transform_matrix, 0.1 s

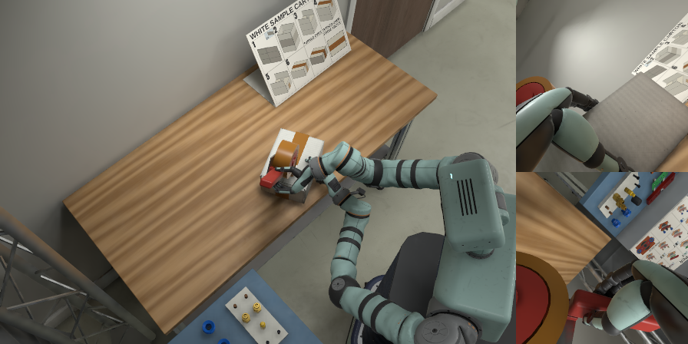R 608 -60 269, 96 -12 -25, 1 92 -40, 18, tips 12 20 104, 19 48 104, 4 53 106. L 536 -233 62, 80 -38 -46, -42 19 -89, 81, tips 13 10 103, 18 -89 104, 3 -90 105. Base. Camera 387 535 1419, 21 -45 -87, -93 -36 -4
right matrix: -0.276 0.008 0.961 0.608 -0.384 0.916 -0.118 -0.060 -0.881 -0.402 -0.249 0.269; gripper: 0.018; thumb: 0.012 0.020 0.104; index: 0.019 0.048 0.104; middle: 0.004 0.053 0.106
left matrix: -0.423 -0.420 0.803 0.536 -0.906 0.194 -0.376 -0.233 0.003 -0.886 -0.463 0.062; gripper: 0.081; thumb: 0.013 0.010 0.103; index: 0.018 -0.089 0.104; middle: 0.003 -0.090 0.105
base: 0.000 0.000 0.000

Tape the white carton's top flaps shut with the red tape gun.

right matrix: -0.273 -0.001 0.962 0.608 -0.386 0.916 -0.109 -0.037 -0.881 -0.401 -0.250 0.266; gripper: 0.002; thumb: 0.028 0.059 0.086; index: 0.017 0.031 0.096; middle: 0.004 0.037 0.097
left matrix: -0.424 -0.421 0.802 0.536 -0.906 0.194 -0.377 -0.233 0.003 -0.886 -0.464 0.062; thumb: 0.013 0.010 0.104; index: 0.018 -0.088 0.104; middle: 0.003 -0.089 0.106
